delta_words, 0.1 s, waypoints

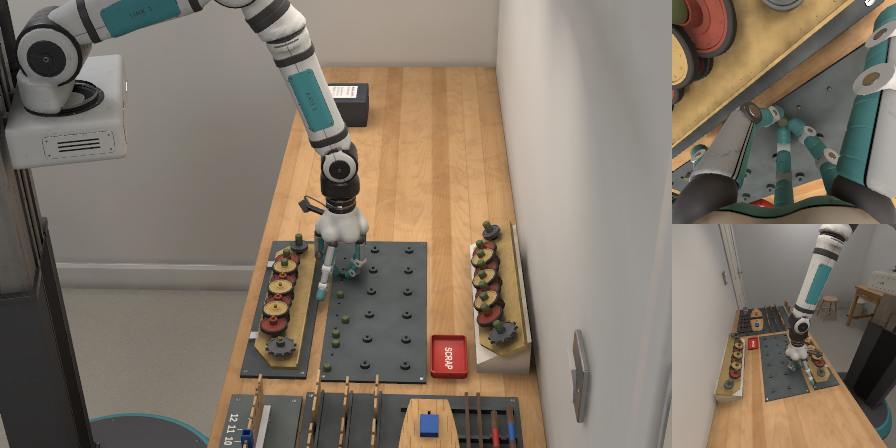R -27 1158 1720, 0 100 0, 100 0 -8, 11, tips 0 -14 147, 113 -37 129, 8 10 147, -8 11 147, -110 -35 132. Base. Camera 1173, -2 52 85, 100 4 0

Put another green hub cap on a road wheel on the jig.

R left 1 up 3 tipaway 0 close 11t500509496i494502505m496495496r504494496l505501504 B499500500
